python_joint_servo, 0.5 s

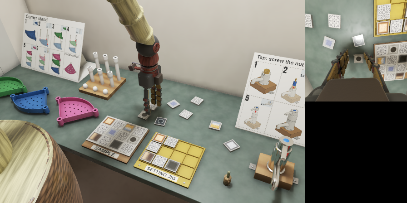R joints 34 43 31 80 0 27 82, 529 -341 67, -1 0 -100, -90 44 1, 55. Torso joints 429. Camera -285 -439 773, 76 9 -64, 7 -100 -6
arm.servo_j([0.600, 0.742, 0.542, 1.390, -0.005, 0.469, 1.435])
arm.gripper.move(0.055)
torso.move(0.429)

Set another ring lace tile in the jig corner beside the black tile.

arm.servo_j([0.536, 0.844, 0.483, 1.259, 0.012, 0.555, 1.502])
